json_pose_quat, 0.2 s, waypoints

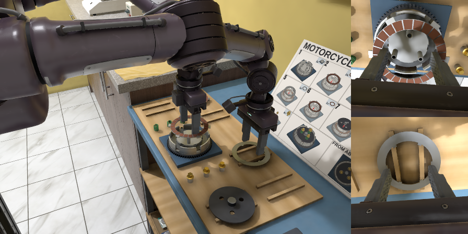R 624 -120 52, 0 1 -100, 0 100 1, 56. L 480 -10 97, 0 0 -100, 0 -100 0, 64. Base. Camera 178 -635 580, 32 77 -55, 91 -40 -4
{"right": {"position": [0.624, -0.120, 0.052], "rotation": [0.001, 0.002, 1.000, 0.003], "gripper": 0.056}, "left": {"position": [0.480, -0.010, 0.097], "rotation": [0.000, 1.000, 0.000, -0.002], "gripper": 0.064}, "base": [0.000, 0.000, 0.000]}

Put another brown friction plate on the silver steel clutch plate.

{"right": {"position": [0.624, -0.119, 0.052], "rotation": [0.001, 0.000, 1.000, 0.000]}, "left": {"position": [0.480, -0.008, 0.097], "rotation": [0.001, 1.000, -0.005, 0.000], "gripper": 0.071}}
